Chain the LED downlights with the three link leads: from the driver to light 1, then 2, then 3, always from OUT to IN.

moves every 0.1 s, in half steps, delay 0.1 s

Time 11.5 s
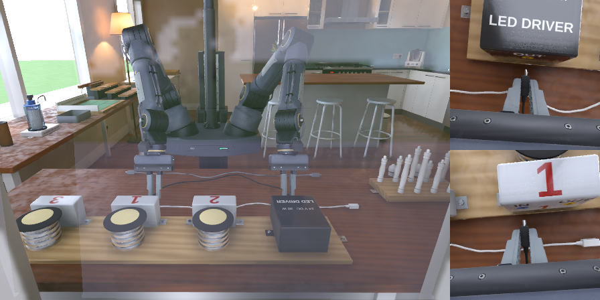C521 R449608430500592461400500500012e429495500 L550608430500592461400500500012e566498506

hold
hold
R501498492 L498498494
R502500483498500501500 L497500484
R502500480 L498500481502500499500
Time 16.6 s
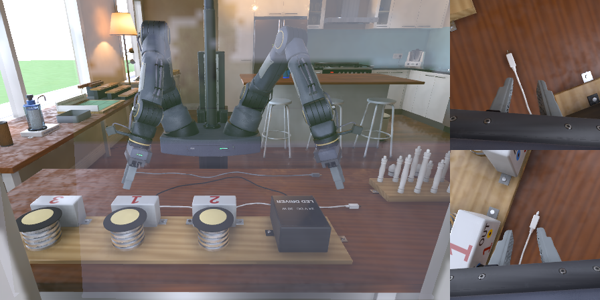C521 R425602436465591479464508593035e443492504 L593600434537592486464500407035e560498503

R482520509499538498500 L542520510500462500500
R482524509499538498500 L540526511500462500500
R485526507499536498500 L536528509500464500500
R491524505499528498500 L528530509499472498500
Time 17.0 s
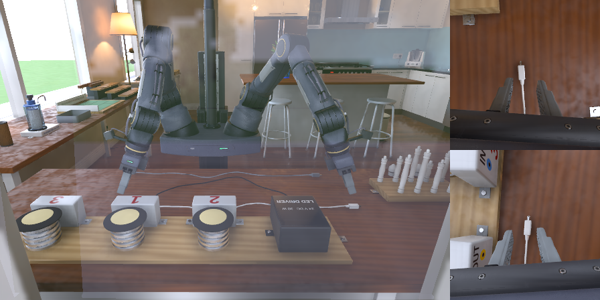C521 R421607438461592489494509599035e446497500 L602606436539592498494500400035e561504498

R494520502499520498500 L515528506499482498500
R495512504 L505516503
R497504503
hold
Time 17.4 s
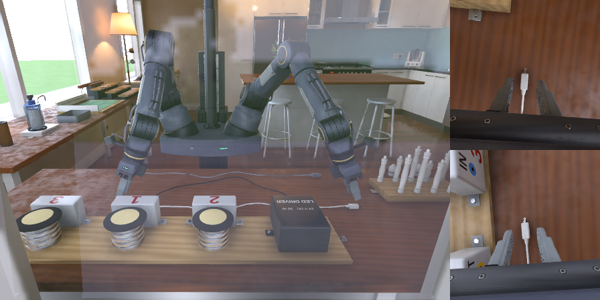C521 R420610438461592491500510600035e447499498 L604610436539592500500500400035e561508496

hold
hold
R497512500500500500496 L500512503500500500496
R496524498498500501493 L501526502498500501493
R495536497 L501538502
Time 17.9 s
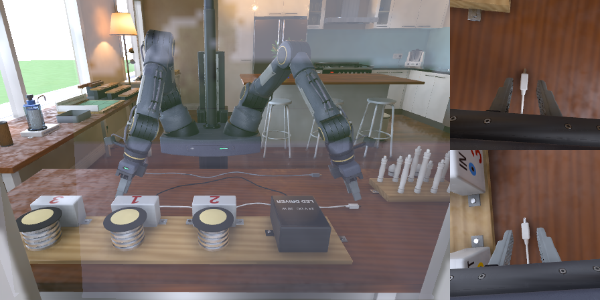C521 R420611438461592491500510600035e448501496 L604612437539592500499500400035e561509495

R497538497 L501540502
R497532500 L500532503
R498518501 L498516501500498500500
R498506501 L498506501
